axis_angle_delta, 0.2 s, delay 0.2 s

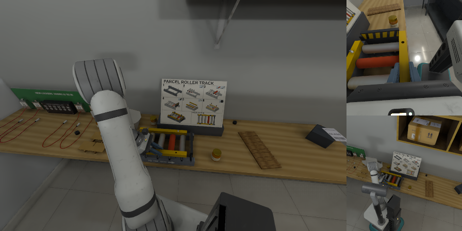R 167 -316 98, -76 -20 -62, -25 97 0, 23. Base. Head -70 39. Camera -47 69 698, 26 -73 -63, -94 -34 0

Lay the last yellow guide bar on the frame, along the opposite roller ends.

position: 0.1 0.0 -1.1; rotation: -0.12 -0.39 0.91 0.2; gripper: 0.0
base: 0.0 0.0 0.0
head: 0.1 0.0
